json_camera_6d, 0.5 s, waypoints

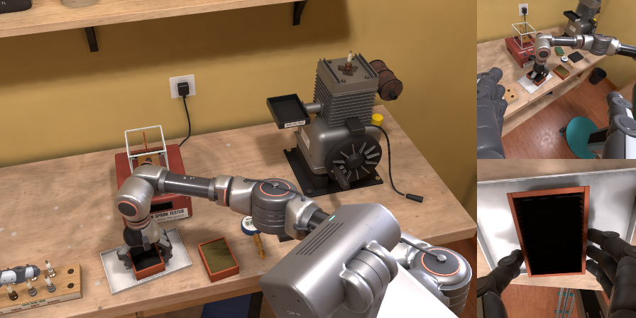R -245 264 1332, 1 74 68, 91 -29 30, 77, tips 0 -50 145, 23 44 146, 0 44 147, -23 45 147. L -385 158 792, 48 -15 86, 87 19 -45, 126, tips 0 76 145, 23 -74 147, 0 -74 147, -23 -74 147. Base. Camera 2012, -1 -74 -68
{"right": {"position": [-0.245, 0.264, 1.332], "rotation": [-0.414, -0.612, 0.674, 0.910, -0.286, 0.299], "gripper": 0.077, "thumb": [0.000, -0.050, 0.145], "index": [0.023, 0.044, 0.146], "middle": [0.000, 0.044, 0.147], "ring": [-0.023, 0.045, 0.147]}, "left": {"position": [-0.385, 0.158, 0.792], "rotation": [0.100, -0.970, -0.220, 0.870, 0.193, -0.453], "gripper": 0.126, "thumb": [0.000, 0.076, 0.145], "index": [0.023, -0.074, 0.147], "middle": [0.000, -0.074, 0.147], "ring": [-0.023, -0.074, 0.147]}, "base": [0.000, 0.000, 0.000]}

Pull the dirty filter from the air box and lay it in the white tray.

{"right": {"position": [-0.245, 0.249, 1.319], "rotation": [-0.414, -0.612, 0.674, 0.910, -0.287, 0.298], "gripper": 0.099, "thumb": [0.000, -0.062, 0.145], "index": [0.023, 0.058, 0.146], "middle": [0.000, 0.058, 0.147], "ring": [-0.023, 0.058, 0.147]}, "left": {"position": [-0.386, 0.158, 0.792], "rotation": [0.100, -0.970, -0.220, 0.870, 0.192, -0.454], "gripper": 0.126, "thumb": [0.000, 0.076, 0.145], "index": [0.023, -0.074, 0.147], "middle": [0.000, -0.074, 0.147], "ring": [-0.023, -0.074, 0.147]}, "base": [0.000, 0.000, 0.000]}
